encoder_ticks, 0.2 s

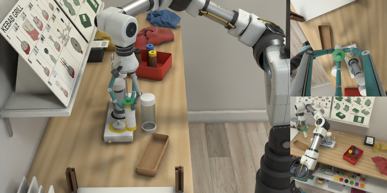R joints 127 6 -110 66 -56 89 -78, 570 98 205, 0 0 -100, 67 -74 0, 30, tips 0 -21 199, 18 10 199, -19 11 199. Torso joints 270. Base. Camera 401 1331 1042, 8 -84 -54, -100 -6 -5
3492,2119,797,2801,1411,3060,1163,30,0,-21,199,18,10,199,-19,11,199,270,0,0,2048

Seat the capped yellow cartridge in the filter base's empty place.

3492,2169,774,2777,1403,3080,1167,16,0,-13,196,7,4,195,-7,3,195,270,0,0,2048
